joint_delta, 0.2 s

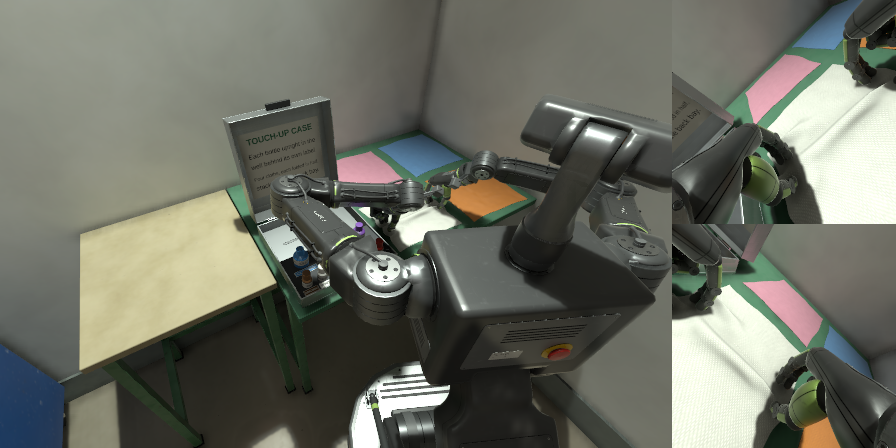R joints 79 39 -83 101 63 -57 31, 535 -80 816, 2 2 -100, 81 58 3, 24, tips 15 27 125, 24 66 126, 6 66 125, -10 40 66, -22 39 60. L joints 88 33 -97 123 48 -95 106, 446 101 815, 2 1 -100, -96 -27 -3, 24, tips 15 -28 124, 24 -67 126, 7 -67 126, -9 -40 66, -21 -39 59. Torso joints 293. Base. Camera -276 319 1497, 73 -6 -68, -9 -100 -1

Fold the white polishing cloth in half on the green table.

R498501498500499502500489t501512497i499495498m500495498r500501498l501500498 L497499497500499502501488t501488497i499508498m499507498r500500498l500500498 B500500500
